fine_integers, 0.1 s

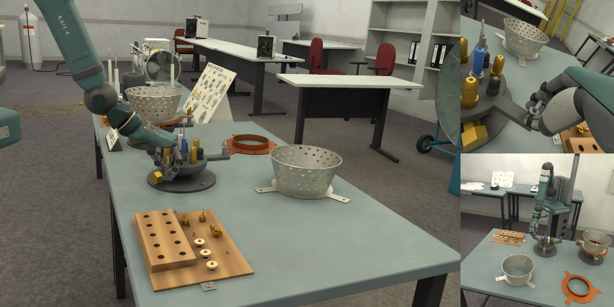R 440 376 81, -2 31 -95, 92 38 10, 7, tips 15 35 124, 24 57 125, 5 57 125. Base. Camera 1054 -402 459, -46 83 -32, 86 50 5
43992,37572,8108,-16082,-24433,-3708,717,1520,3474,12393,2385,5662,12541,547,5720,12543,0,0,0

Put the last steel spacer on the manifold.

43996,37587,8392,-16104,-24436,-3702,1158,1520,3174,12393,2385,5962,12541,547,6020,12543,11,1,2
